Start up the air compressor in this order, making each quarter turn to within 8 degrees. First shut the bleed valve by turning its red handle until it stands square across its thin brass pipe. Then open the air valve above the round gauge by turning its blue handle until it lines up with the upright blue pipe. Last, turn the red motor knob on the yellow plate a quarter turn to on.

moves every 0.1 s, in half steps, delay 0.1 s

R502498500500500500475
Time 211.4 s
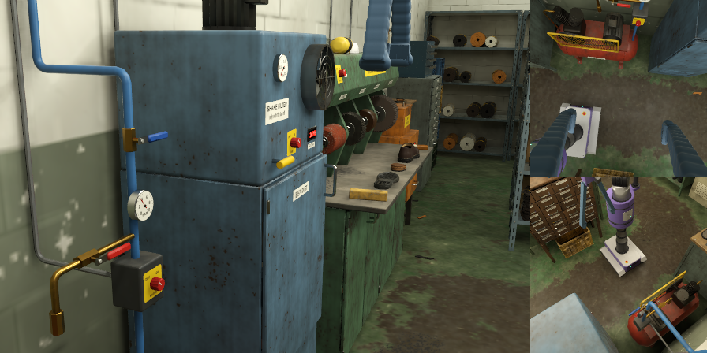C513 R557510497499600500540500592190e591395394

R491508504504498501500
R476522511509492502460
R455540520517486503475
R437558529524482505466
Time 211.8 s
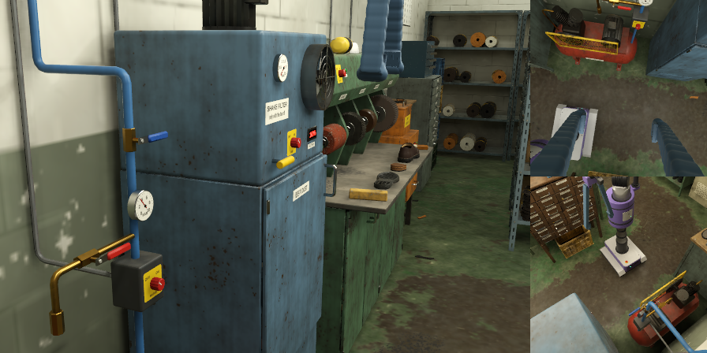C513 R553513499499600504536497593140e590394393

R427566533528478506500
R426568536530478508466
R423568534528478508500
R423568534529476510466
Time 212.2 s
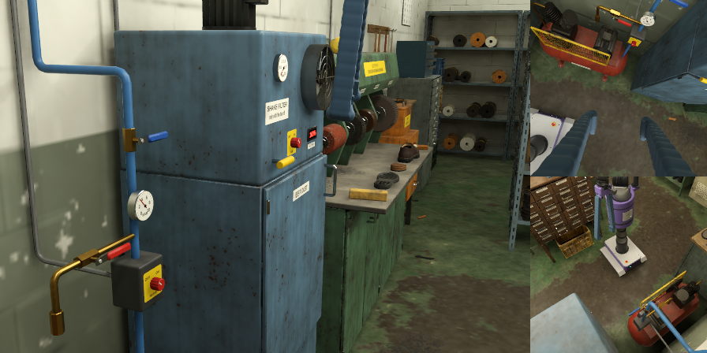C513 R537529506494597522522480595090e588393388

R421570535531476510500
R423568532531476510482
R423566530529476512500
R423568532529474512500
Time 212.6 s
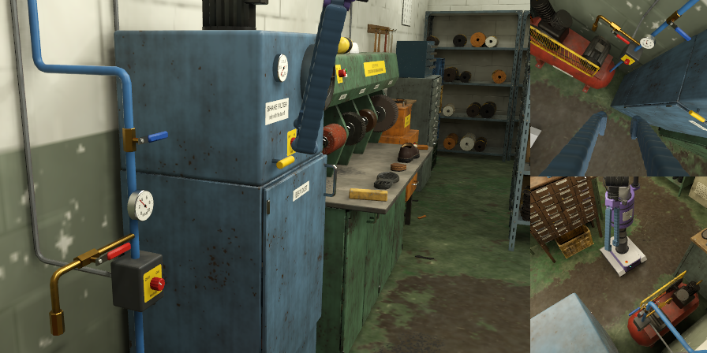C513 R520544513484591539507461592056e584394389

R423570532529474512500
R420568529529474512500
R422568528527474513500
R422568526527474513500
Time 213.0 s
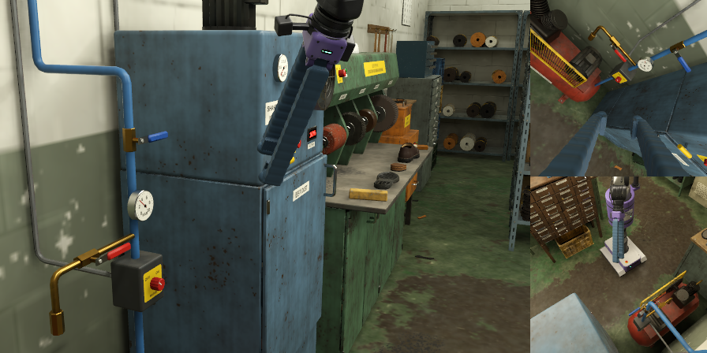C513 R504560521470580552494444583056e577398397

R419568523528474515500
R421566524526472515500
R426564526524472516500
R431560522524472516500
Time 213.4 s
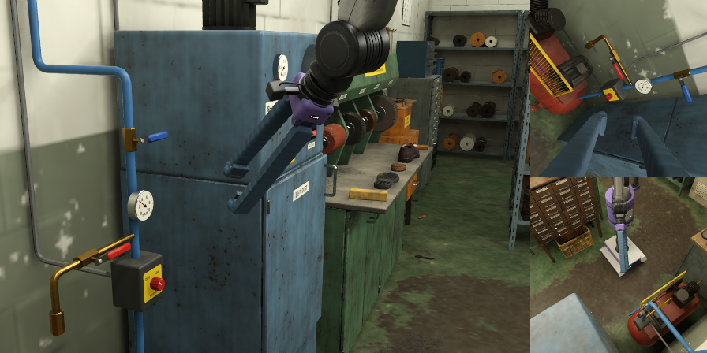C513 R487575527453567558485429569056e566408415

R434556518524474516500
R438554517524476517500
R442552518522476518500
R444550516522476516500
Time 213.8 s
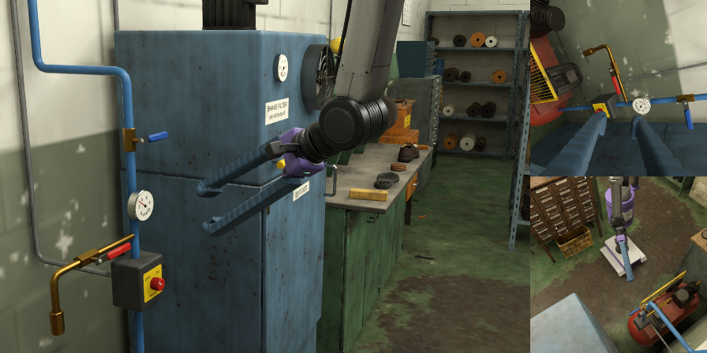C513 R473588531437552558481417553056e556426437

R444548516522478516500
R446546513524480517500
R446544513524480519500
R448544513524480519500
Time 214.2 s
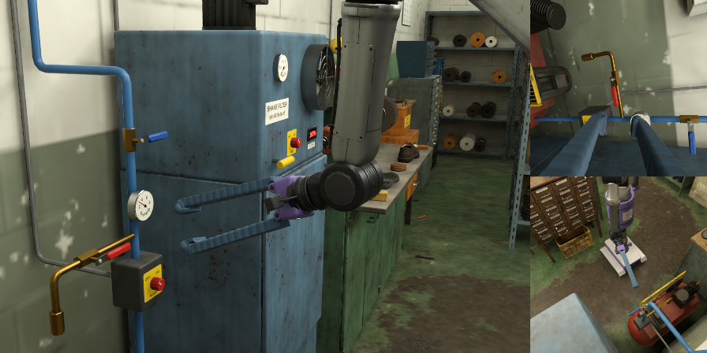C513 R461599535424536555482409536056e550449456

R448544513524480519500
R448542513526482519500
R446540513526482519500
R441540512526484519500
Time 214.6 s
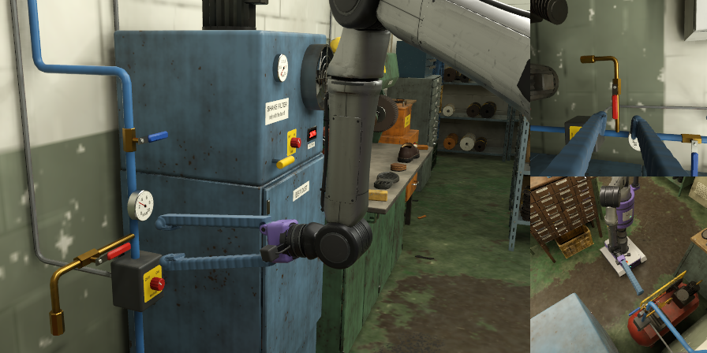C513 R448608538414517548490402518056e546478471

R445532511524486517500
R453524512521490514500
R471510508514494507500
R490502502505498503500
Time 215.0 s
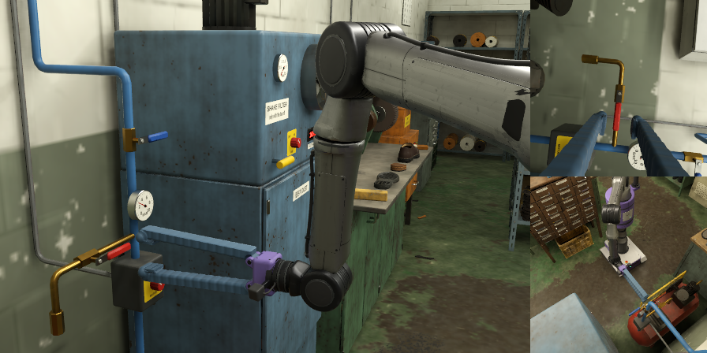C513 R437616540409501540499400501056e542505478

hold
hold
hold
hold
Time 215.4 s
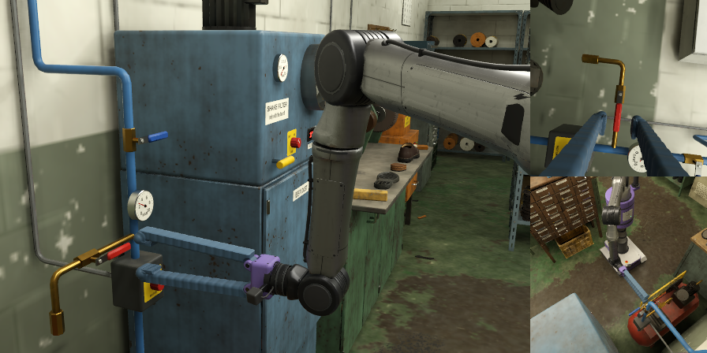C513 R436616540408500540500400500056e542508478

hold
R502494500
hold
R502494500
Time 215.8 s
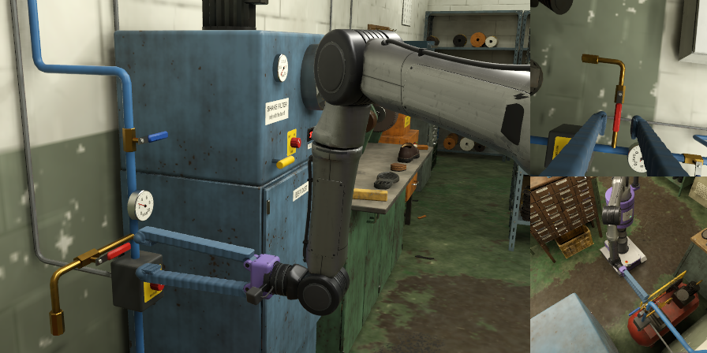C513 R436615540408500540500400500056e542508478

hold
hold
R487496505
R468498515
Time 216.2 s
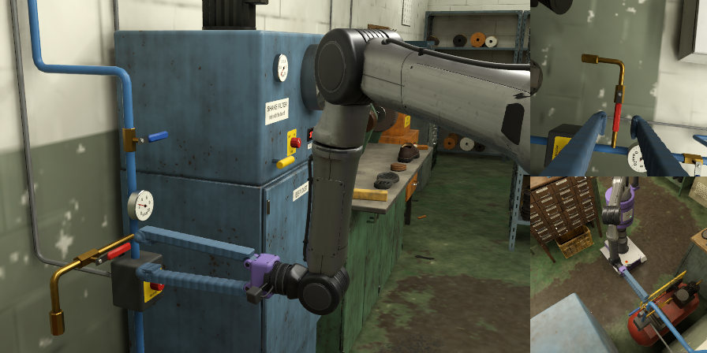C513 R436615540408500540500400500056e542508478

R453502520
R448502523500502500500
R452500522
R459498519
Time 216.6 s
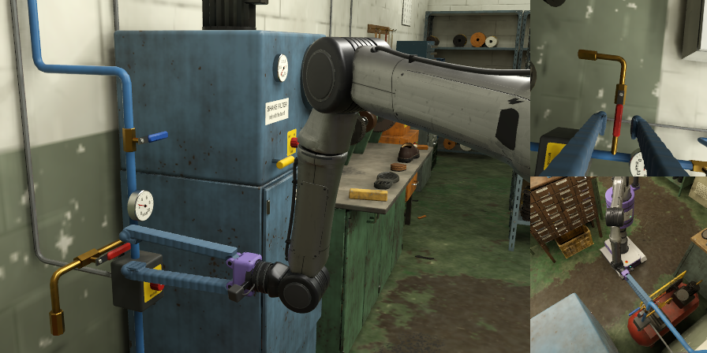C513 R426616545408499540501400500056e537511476

R474498514
R487498507
R495496503
hold
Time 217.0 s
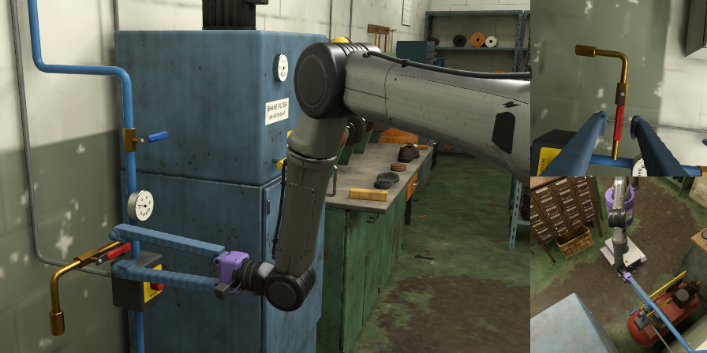C513 R420616548408500540500400500056e534513475

hold
R504496497500500500460
R502496498500500500460
R502496500500500500460
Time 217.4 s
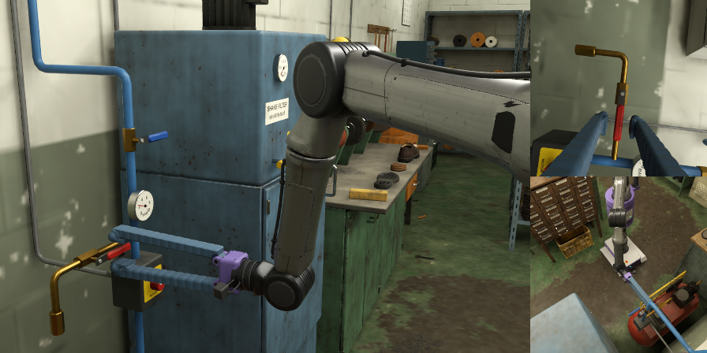C513 R420616548409500540500400500038e533513474

R502496500502500500476
hold
hold
hold
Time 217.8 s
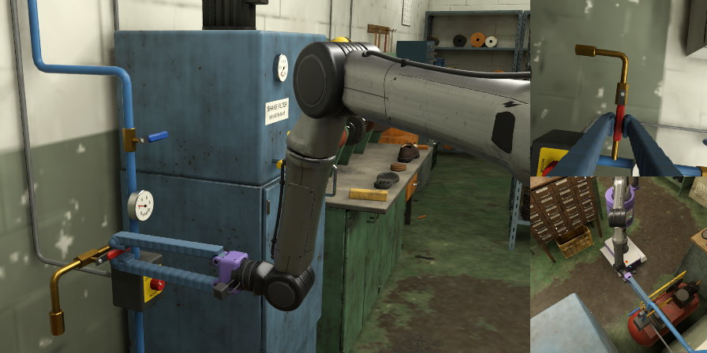C513 R420616548409500541500400500017e533513474

hold
R502500500493500504500
R502506500485500507500
R502512498476500511500
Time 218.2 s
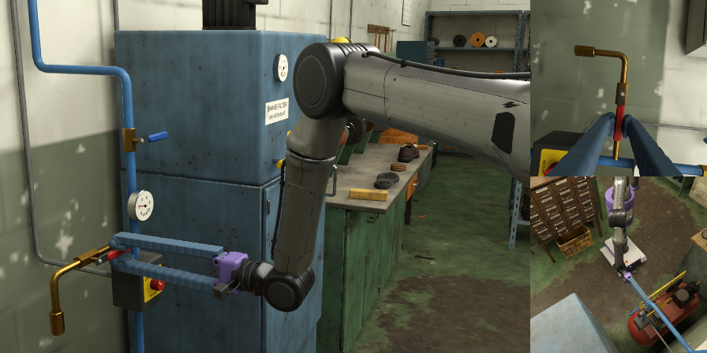C513 R420617548409500541502400503017e533513475

R502516498468500515500
R499518496464500516500
R499518494464500516500
R498518492464500516500
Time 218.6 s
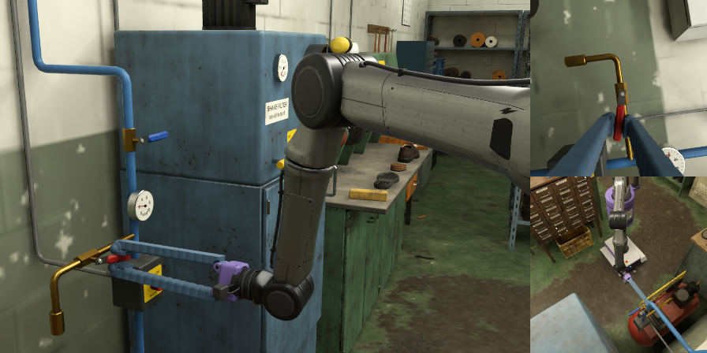C513 R420621547409499541512404526017e533517475

R498518490464500514500
R498516490466500513500
R496516489466500513500
R495516487464500514500
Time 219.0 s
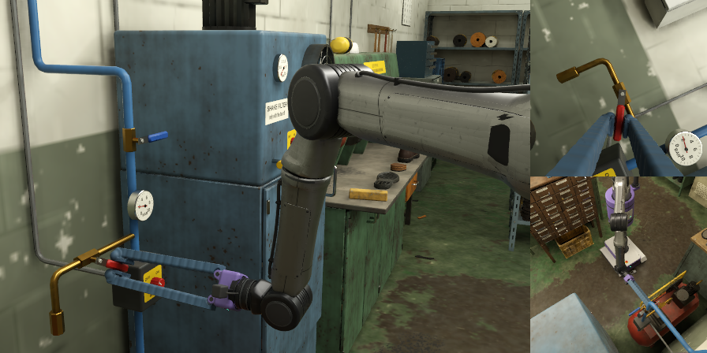C513 R419626545409499541524418552017e531522474

R495514485464500516500
R495512485464498514500
R494512483466498513500
R494510483466498513500
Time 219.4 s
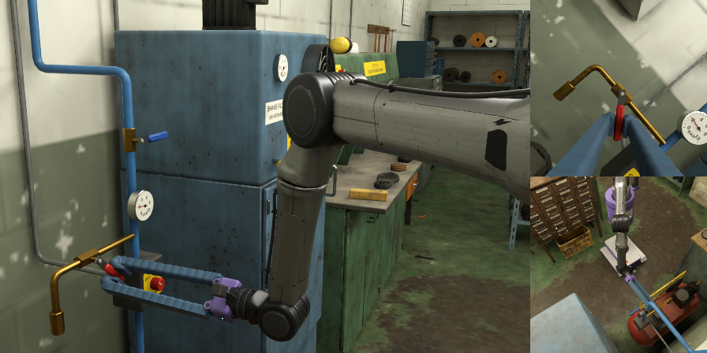C513 R418630542409500541531435569017e529524473

R492510481464498516500
R492508481464498516500
R492506479464498516500
R492504479466498515500
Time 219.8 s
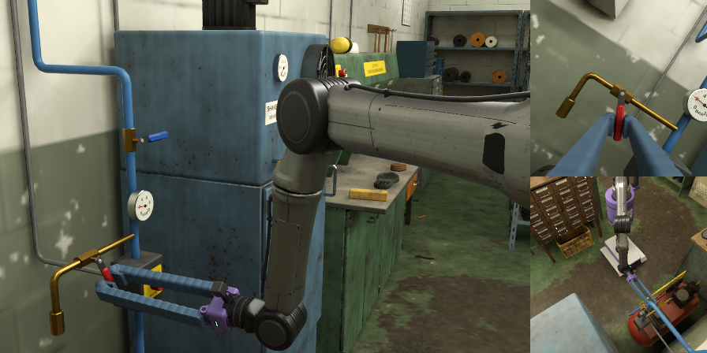C513 R416632538409500541538459583017e527527472

R492502479466498515500
R492500479466498515500
R492500479466498513500
R492498483472498512500
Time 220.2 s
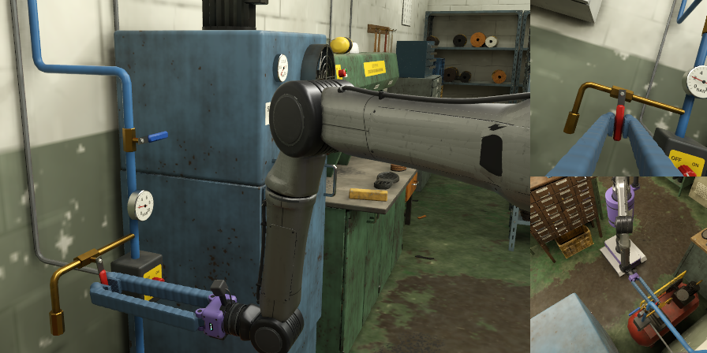C513 R414634533409500541541490591017e523527469

R495496487481498508500
R496496493491498504500
hold
R500496498
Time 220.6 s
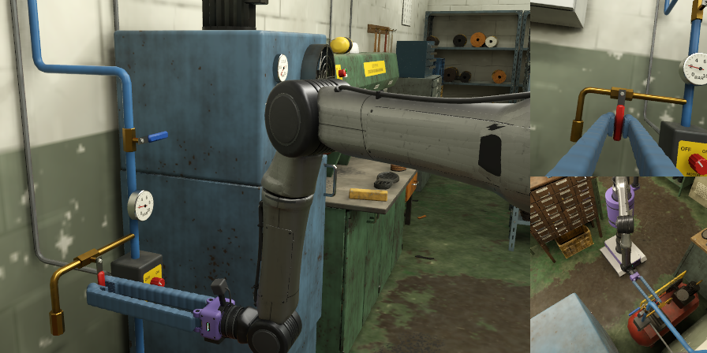C513 R413634532409500541541500591017e522527469

hold
R500496498500498500539
hold
hold
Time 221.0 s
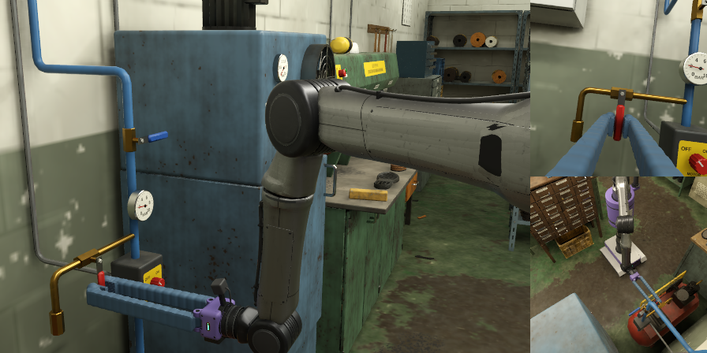C513 R413634532409500541541500591024e522527469

hold
hold
hold
R506496499
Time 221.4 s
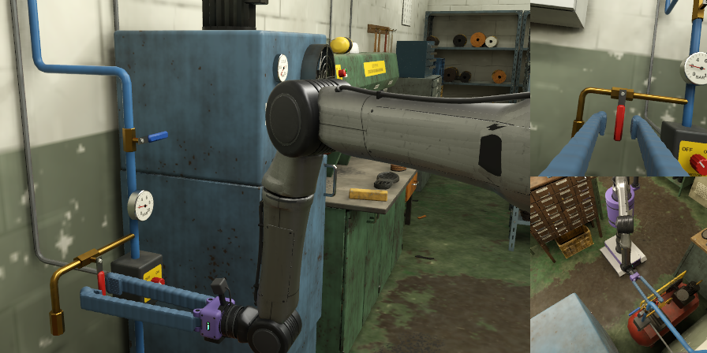C513 R413634532409500540540500591056e523527469

R521496492
R540494484498500500500
R555476491489500506500
R560456502478500513500
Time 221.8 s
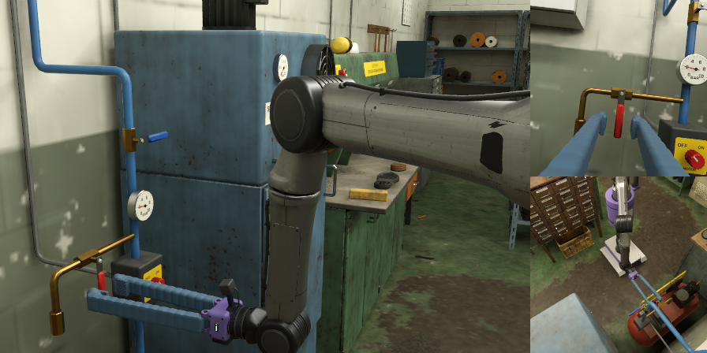C513 R419633530409501541541501591056e524526470

R554444515470500514500
R544436524468498515500
R535432532469498517500
R532432536467498517500
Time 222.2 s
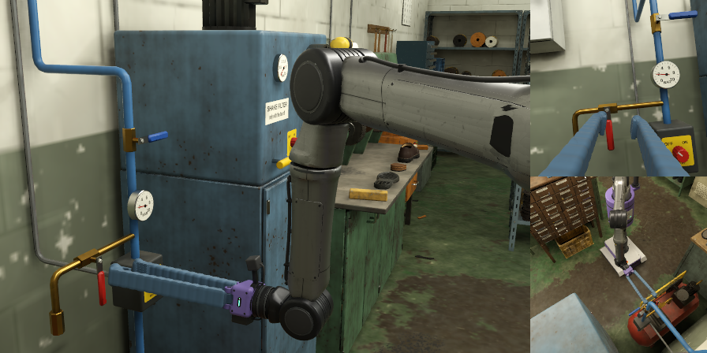C513 R430620534409500541540529587056e534512475

R529432539468498515500
R527430541468498515500
R525432544468498515500
R523434544468498515500
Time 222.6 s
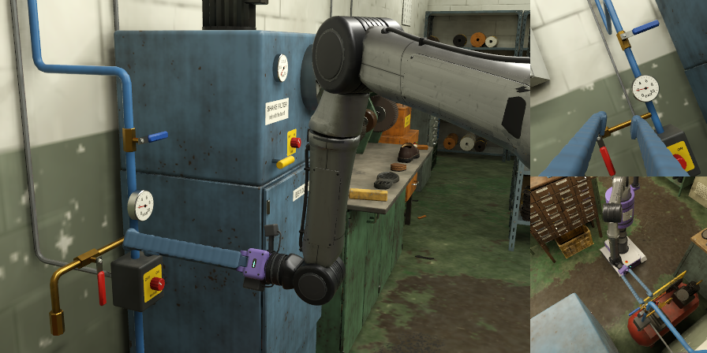C513 R435608542409499541535551579056e541503477

R521432545468498515500
R522432547468500513500
R522432547468500513500
R524430546468500515500
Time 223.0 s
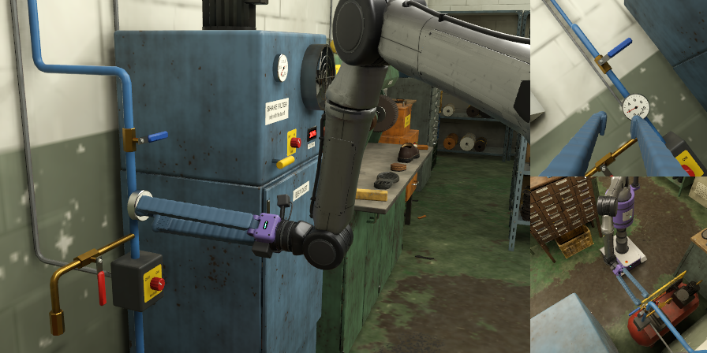C513 R440594553408500540528572564056e549492478

R524432546466500515500
R522432547468500513500
R520432545468500513500
R520434547468500513500
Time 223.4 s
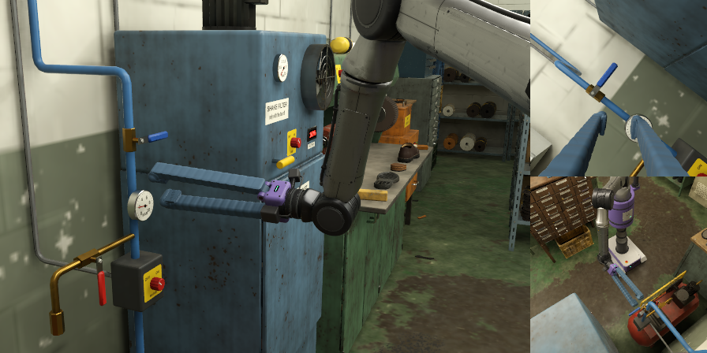C513 R444579563408499540519588544056e556482477

R518434545468500513500
R514436546468500513500
R508438547468502515500
R500442547468502515500
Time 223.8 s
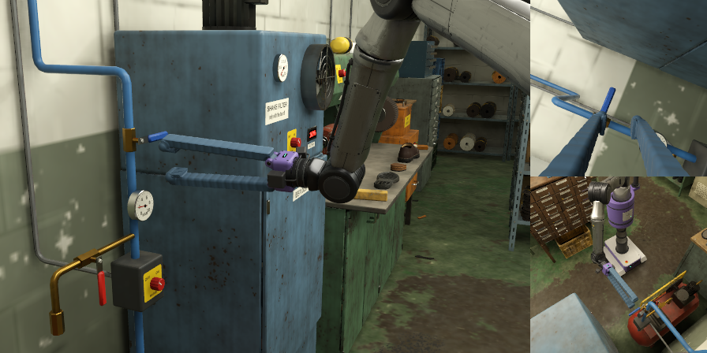C513 R447566573408500539509597521056e562474476

R484448550470502512500
R467454550474502512500
R461474537485504507500
R464492522
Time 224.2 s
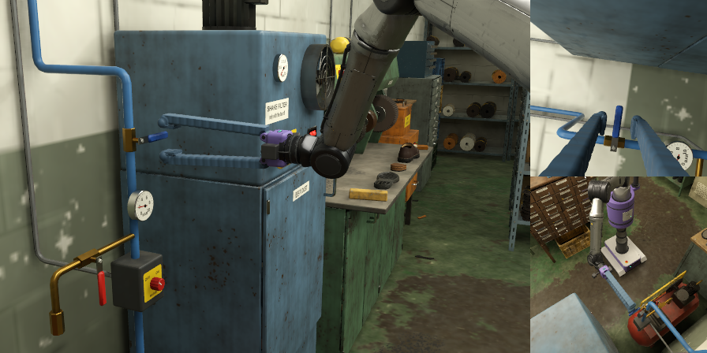C513 R442556584408500539500600501056e562472475

R475498509
R486498503
R496496501
hold
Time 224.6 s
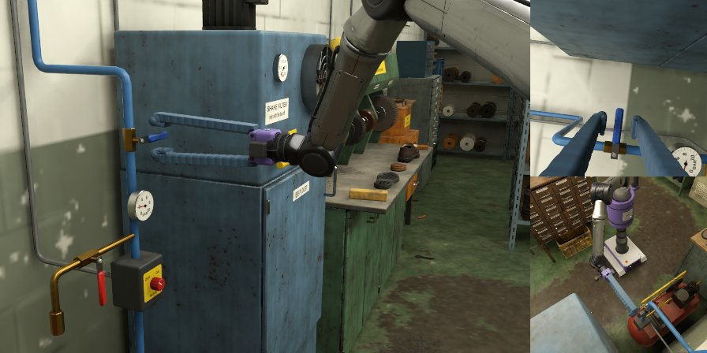C513 R437556586409500540500600500056e559475475

hold
R502496500500500500460
R502496498500500500460
R502496498500500500460
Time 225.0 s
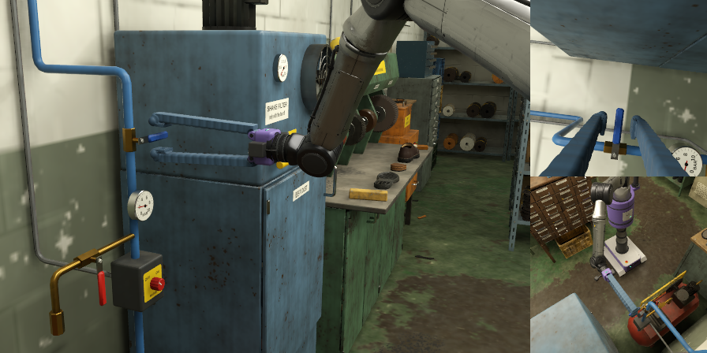C513 R437556586409500541500600500047e558475475

R502496500500500500465
hold
hold
hold
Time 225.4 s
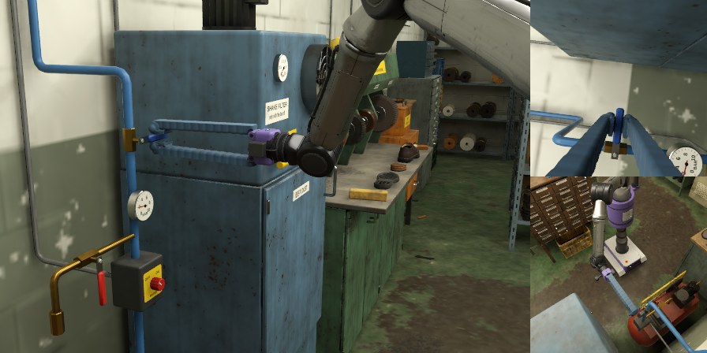C513 R437556586409500541500600500017e558475475

hold
hold
R502492500507500496500
R502488500517500492500
R502480498526500488500
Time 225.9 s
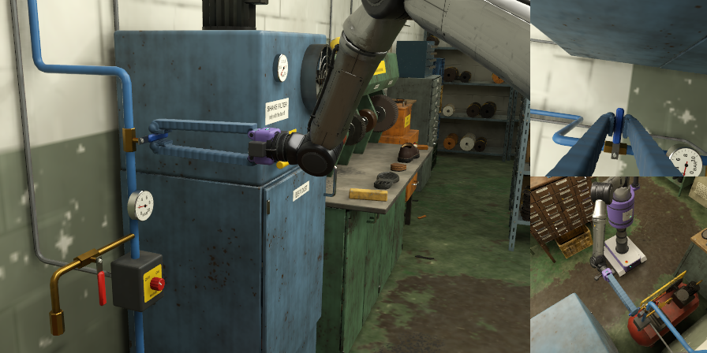C513 R437556586409500541501600503017e558474475

R501476496532500485500
R499474494536500484500
R499474494536500484500
R498474492536500484500
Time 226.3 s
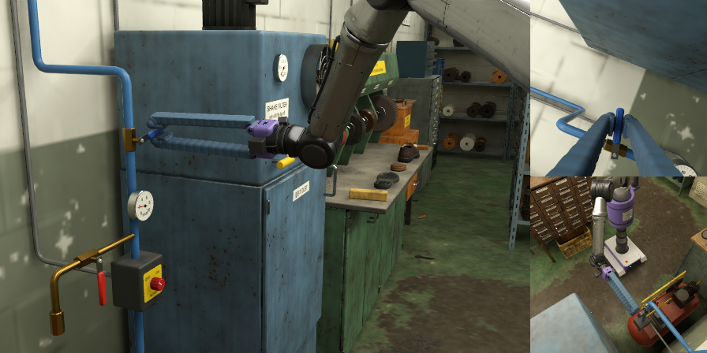C513 R437551585409500541512596526017e559471473

R498476490536500484500
R498476488536500486500
R497476486536500486500
R497478486536500484500
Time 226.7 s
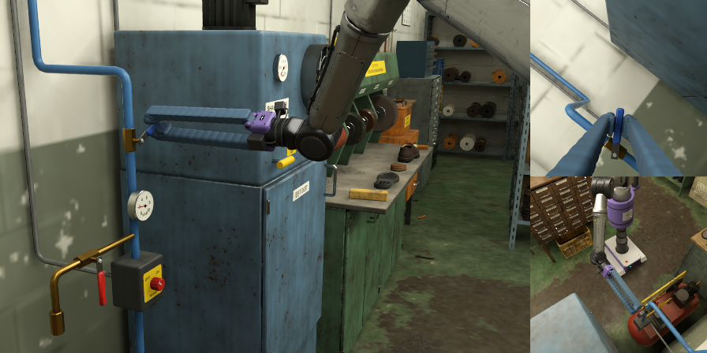C513 R436547584409500541522584550017e558467471

R495478485536498484500
R494480483534498487500
R494480483536498486500
R494482481536498484500
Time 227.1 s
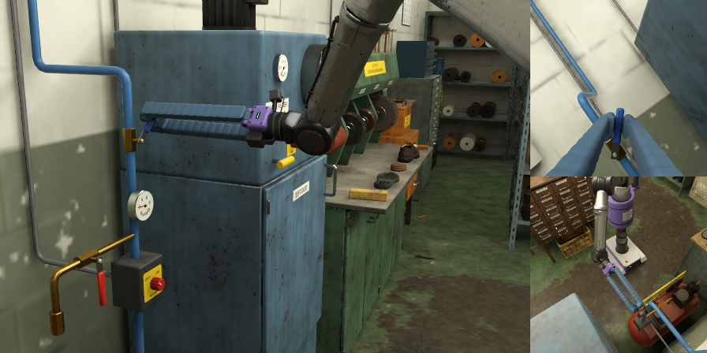C513 R435543581409500541531565569017e558463469

R494482481534498485500
R494484479534498485500
R494486479534498485500
R493488477534498485500
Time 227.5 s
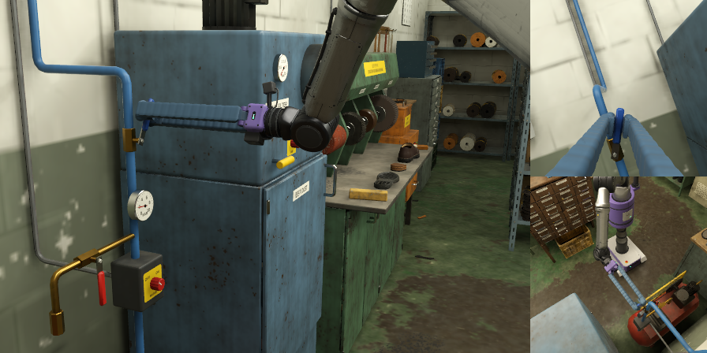C513 R433541577409500541538540583017e557459466

R493488477534498485500
R491490477534498485500
R491492477532498487500
R494494481526498488500
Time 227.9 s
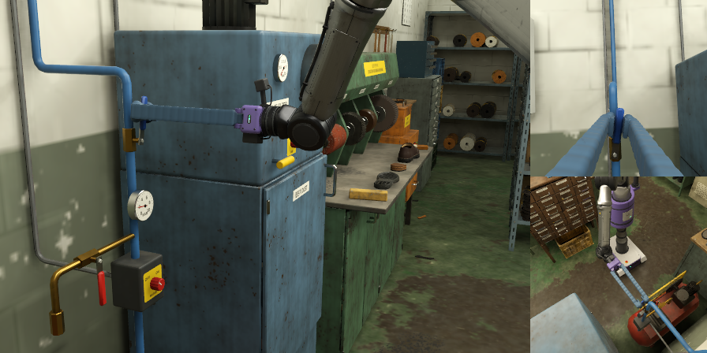C513 R431539573409500541541513590017e556456464

R495494485519498492500
R498494490509498496500
hold
hold
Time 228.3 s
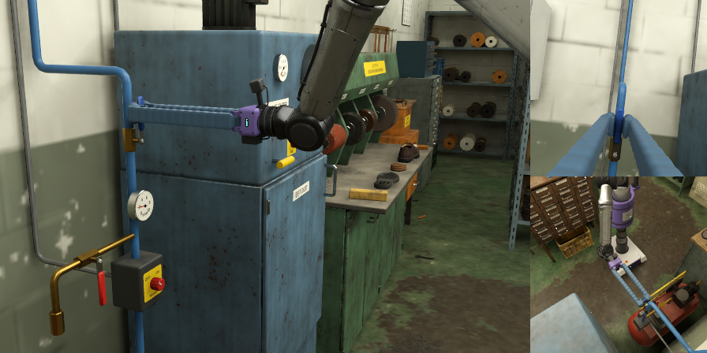C513 R430539571409500541541500591017e555455463

R502496498500500500500
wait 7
R502496498500500500539
hold
hold
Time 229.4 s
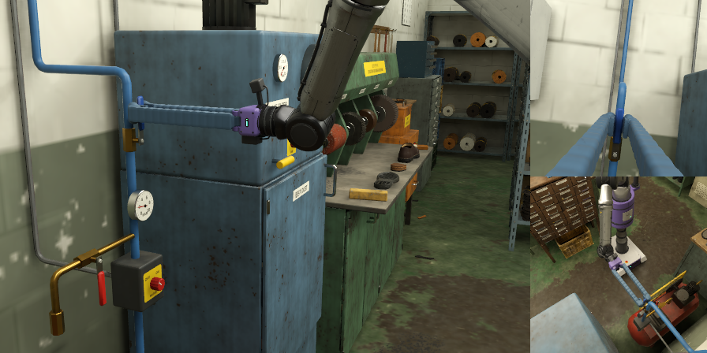C513 R430539571409500541541500591018e555455463

hold
hold
R515496493
R533494483500498500500
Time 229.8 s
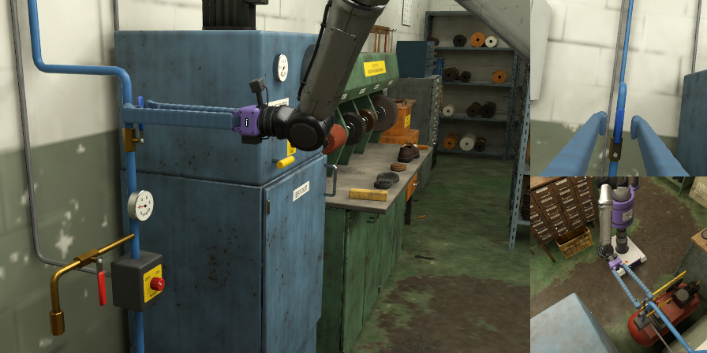C513 R430539570409500541541500591056e555455462

R550512477
R556548476
R547580480
R536596486
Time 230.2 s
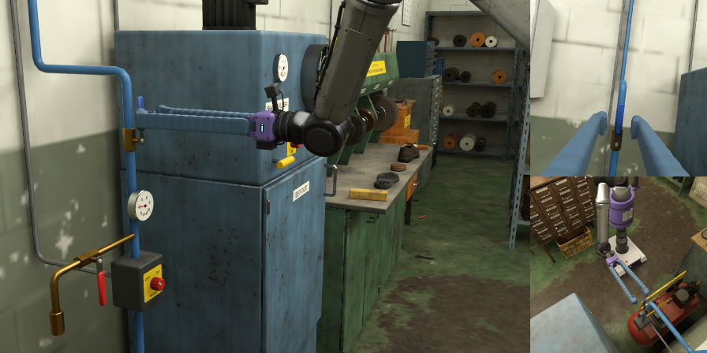C513 R440544566409500541541500591056e559454464

R527598490500496502500
R521598494
R518600496
R515602495
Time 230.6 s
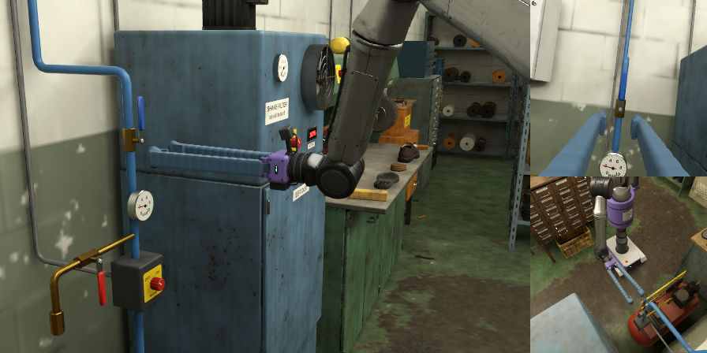C513 R446566564408500540540500592056e560469473

R515602495
R515600495498500500500
R515600493
R513600493
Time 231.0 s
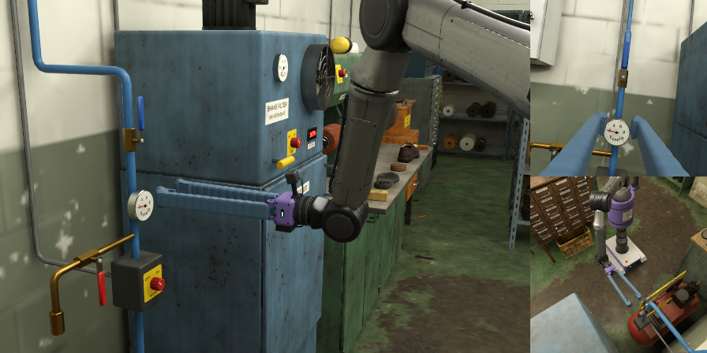C513 R449589563408500539539501592056e559488481

R513604495
R513602495
R511600496
R507602496
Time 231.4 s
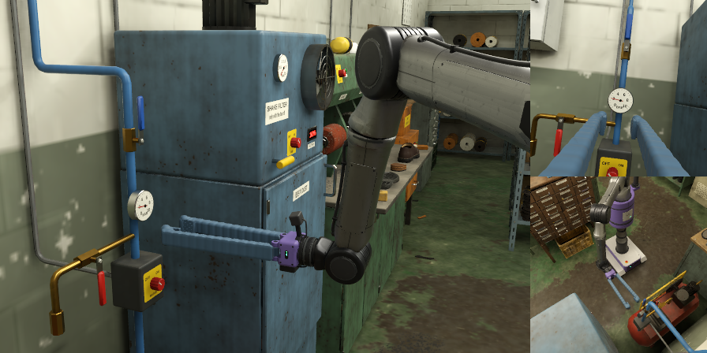C513 R451612562408500539539501592056e560509486

R500602498502504500500
R492600502
R475592507
R455578518
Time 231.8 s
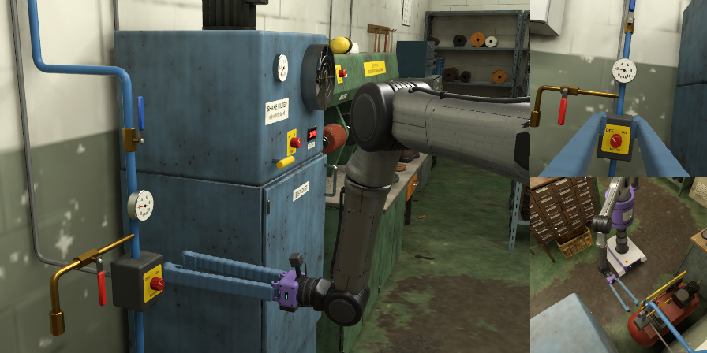C513 R450637562408499539539500592056e558538487

R447550521500504498500
R455518520
R470496514
R481492508
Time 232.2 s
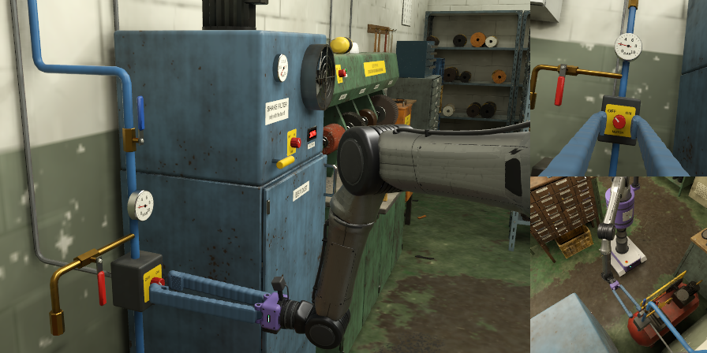C513 R441647566408498539539500592056e553548484

R491494504
hold
R500496500
R500496500500500498460
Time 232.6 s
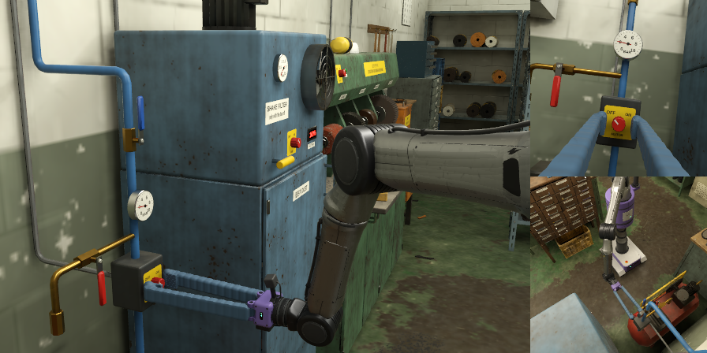C513 R439646567409499540540500591056e551547483

R502496500500500500460
R502494500500500500460
R502496500500500500469
hold
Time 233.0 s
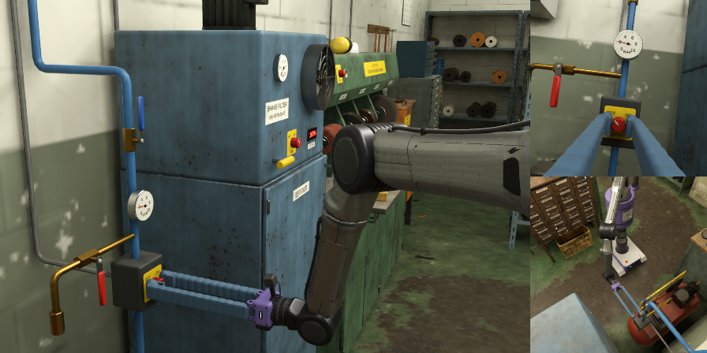C513 R438646567409500540540500591031e551546483

hold
R502498500485500507500
R502498500466500515500
R502496500446500524500
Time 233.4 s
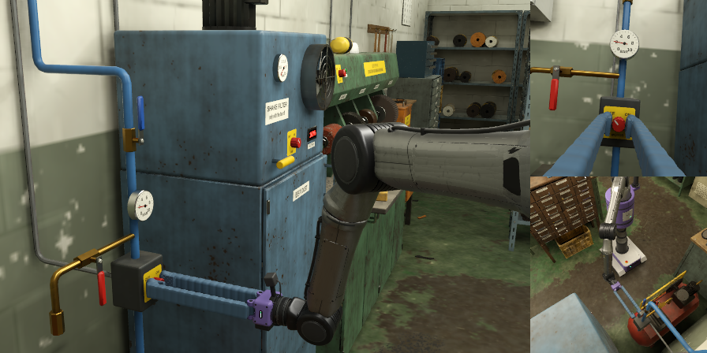C513 R438646567409500541540513591031e551547483

R502496500430500529500
R502496500425500532500
R502498500425500532500
R502496498425500532500
